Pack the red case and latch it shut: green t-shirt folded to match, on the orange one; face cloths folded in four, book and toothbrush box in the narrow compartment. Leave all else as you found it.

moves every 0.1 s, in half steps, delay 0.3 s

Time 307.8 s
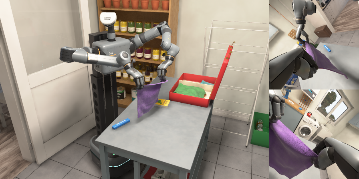C526 R503664596510599490569486430000t516543621i525559624m506559624r487553621e391608599 L545665631504599485574508567000t514454620i524450623m506442625r487451621e556597738

hold
hold
hold
hold
hold
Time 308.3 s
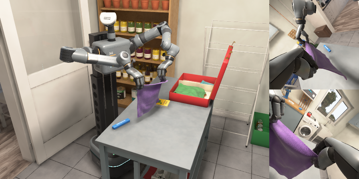C526 R503664596510599490569486430000t516543621i525559624m506559624r487553621e391608599 L545665631504599485574508567000t514454620i524450623m506442625r487451621e556597738

hold
hold
hold
hold
hold
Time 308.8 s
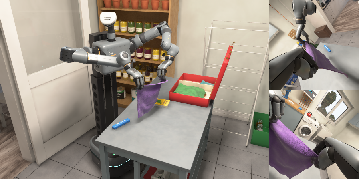C526 R503664596510599490569486430000t516543621i525559624m506559624r487553621e391608599 L545665631504599485574508567000t514454620i524450623m506442625r487451621e556597738

hold
hold
hold
hold
hold
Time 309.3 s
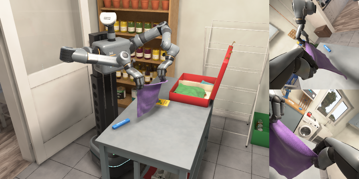C526 R503664596510599490569486430000t516543621i525559624m506559624r487553621e391608599 L545665631504599485574508567000t514454620i524450623m506442625r487451621e556597738

hold
hold
hold
hold
hold
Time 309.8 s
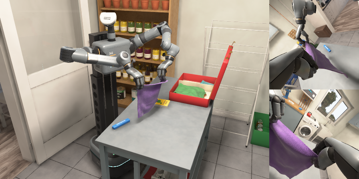C526 R503664596510599490569486430000t516543621i525559624m506559624r487553621e391608599 L545665631504599485574508567000t514454620i524450623m506442625r487451621e556597738

hold
hold
R511500514502498503500e518492495 L500500522501496502500
R521500529505496504500e533488493 L501500542502492503500
R527498538506496506500 L503498553502492506500e497490550
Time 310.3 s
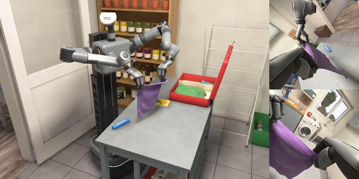C526 R503664596510599490569486430000t516543621i525559624m506559624r487553621e391608599 L545665631504599485574508567000t514454620i524450623m506442625r487451621e556597738

R527498538504496507500 L504500554500492507500e495496551
R525498534504494507500 L504500550500492507500e496502553
R522500534505494504500 L503500548502494506500e496504553
R520500535505494504500 L500498548502494506500e493504552
R519500537506496506500 L501500549500494507500e494510554
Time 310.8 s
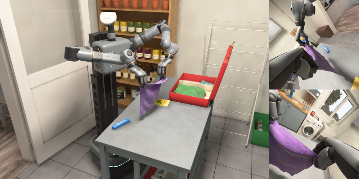C526 R509664604506600494573492432000t516543621i525559624m506559624r487553621e399606597 L546665643500599485569511571000t514454620i524450623m506442625r487451621e556596748

R519498537506494506500 L504500550500494507500
R521498536503494505500 L505500552500494507500
R519500537503494505500 L504498550500492507500
R519500537505494504500 L503498548500494507500
R517498537506492506500 L501500549500494507500
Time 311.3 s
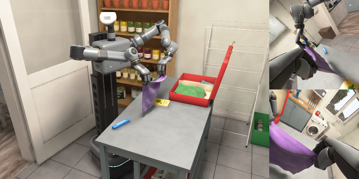C526 R514664613501600499576499435000t516543621i525559624m506559624r487553621e408604596 L546665656495599485564515575000t514454620i524450623m506442625r487451621e554598762

R517498537504492507500 L501500549497494507500
R518498539503492505500 L503498548497494507500e481548560
R517500537503494505500 L503498546498496508500e485556550
R510500522504496502500 L500500529e490538533
Le497510509
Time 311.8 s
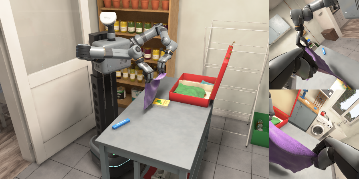C526 R518664624496600503580505441000t516543621i525559624m506559624r487553621e417603596 L547665669490598482558520579000t514454620i524450623m506442625r487451621e551607779

hold
R498500497500500500500
hold
hold
L502500503
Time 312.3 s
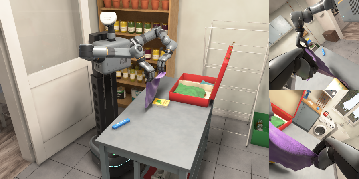C526 R520664627494600505582507443000t517543621i525559624m506559624r487553621e421603596 L547665674487597482556522580000t514454620i524450623m506442625r487451621e548615786

R501500502
L500500500
hold
hold
hold
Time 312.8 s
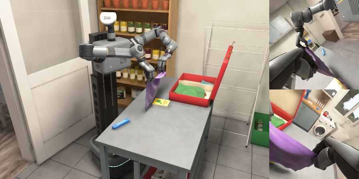C526 R520664628494600504582507443000t517543621i525559624m506559624r487553621e422603596 L547665674487598482556522580000t514454620i524450623m506442625r487451621e548615786

hold
L500498500
Le502514503
Le504530507
Le508540505
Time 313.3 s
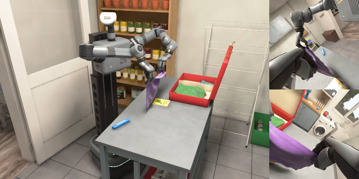C526 R520664628494600504582507443000t517543621i525559624m506559624r487553621e422603596 L547665674487598482556522580000t514454620i524450623m506442625r487451621e548615786

Le508546505
Le508556502
Le507560500
Le506570498
Le505580492
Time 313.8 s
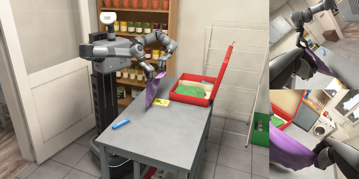C526 R520664628494600504582507443000t517543621i525559624m506559624r487553621e422602596 L547665674487598482556522580000t514454620i524450623m506442625r487451621e550623787

Le503586486
L499498498e501586480
Le498588475
L500498500499500498500e493590467
Le489588462
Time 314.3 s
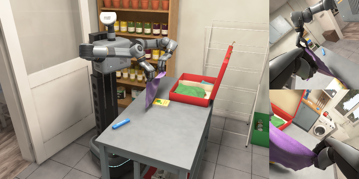C526 R520664628494600504582507443000t517543621i525559624m506559624r487553621e422602596 L547665675487598482556522580000t514454620i524450623m506442625r487451621e551642785

Le492558469
L499500498
hold
hold
hold
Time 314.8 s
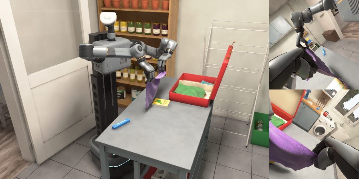C526 R520664628494600504582507443000t517543621i525559624m506559624r487553621e422603596 L547665674487597481556522580000t514454620i524450623m506442625r487451621e550664777

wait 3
R480500477499504498500 L492500469502504499500
R463500455495508496500e447500499 L484500439502508496500
R459502443494510494500e438500500 L483500425501508494500
R459502443497510495500e442504502 L483502425501508494500
R463502450497508495500e447508503 L484502432501508494500
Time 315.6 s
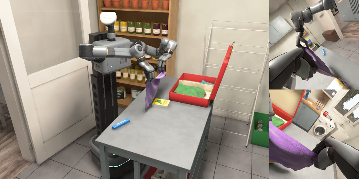C526 R519664626494600504581507442000t517543621i525559624m506559624r487553621e420603596 L547665672487598482557522579000t514454620i524450623m506442625r487451621e551663775

R469504456495508496500e452508503 L489502438500508496500
R471504459496508498500e458506506 L491504442500506496500
R473506458496506498500 L489504443498506494500
R477506460498506497500 L490504447498506494500
R477506465498506497500 L492506451498504494500
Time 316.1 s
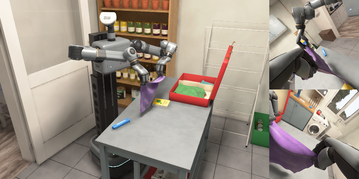C526 R509664612500600500576500435000t516543621i525559624m506559624r487553621e404604596 L543665653491598485564517575000t514454620i524450623m506442625r487451621e562658758

R479506468496504498500 L495508456498504494500
R483508470496504498500 L498508461500504496500
R486508475498504497500 L500508467500502496500
R489510479498504497500 L501508468498502494500
R489510483 L503508475498502494500
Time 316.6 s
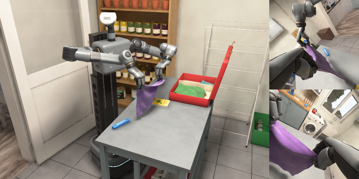C526 R503666601502600497572496431000t516543621i525559624m506559624r487553621e395606598 L541667639495599486568514572000t514454620i524450623m506442625r487451621e565658743

R491510487499500498500 L506510480498502494500
R497514488498500497500 L506514484498500494500
R501520490 L507520486498500494500
R506528491497500499500 L507528488498500494500
R512532490 L508532490497498492500
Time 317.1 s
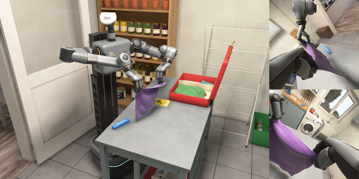C526 R500669596505600496571494430000t516543621i525559624m506559624r487553621e391608599 L542670631500599486571510570000t514454620i524450623m506442625r487451621e566658735

R513536487 L511536491496498493500
R515536486e518508491 L511536488497500495500
R517536482 L514536484497500495500
R519534478 L516536477496500493500
R520538473 L520538473494500494500
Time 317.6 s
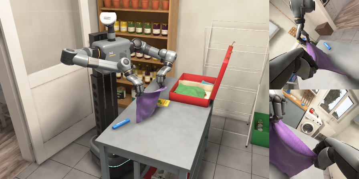C526 R502676593506600494571492430000t516543621i525559624m506559624r487553621e393612597 L545677628506599484571507570000t514454620i524450623m506442625r487451621e565660735

R525540469 L524538470495498496500
R526540467503500501500 L527538468495498496500
R526538467 L527538468495500496500
R526538467501500502500 L525538469495500496500
R525538469501500502500 L523538469495500496500
